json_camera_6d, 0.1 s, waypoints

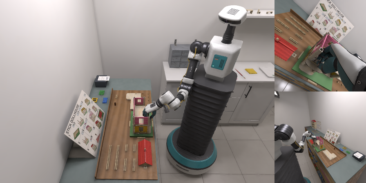R 87 197 1279, -7 78 62, -100 -3 -8, 0, tips 16 44 121, 22 59 123, 5 58 122, -12 67 122, -28 69 109. Base. Camera 1119, 0 -77 -63
{"arm": {"position": [0.087, 0.197, 1.279], "rotation": [0.041, 0.628, -0.777, -0.997, -0.030, -0.077], "gripper": 0.000, "thumb": [0.016, 0.044, 0.121], "index": [0.022, 0.059, 0.123], "middle": [0.005, 0.058, 0.122], "ring": [-0.012, 0.067, 0.122], "little": [-0.028, 0.069, 0.109]}, "base": [0.000, 0.000, 0.000]}

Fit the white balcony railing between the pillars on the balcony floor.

{"arm": {"position": [0.088, 0.197, 1.279], "rotation": [0.041, 0.628, -0.777, -0.997, -0.030, -0.077], "gripper": 0.000, "thumb": [0.016, 0.045, 0.121], "index": [0.022, 0.058, 0.123], "middle": [0.005, 0.057, 0.122], "ring": [-0.012, 0.067, 0.122], "little": [-0.028, 0.069, 0.109]}, "base": [0.000, 0.000, 0.000]}
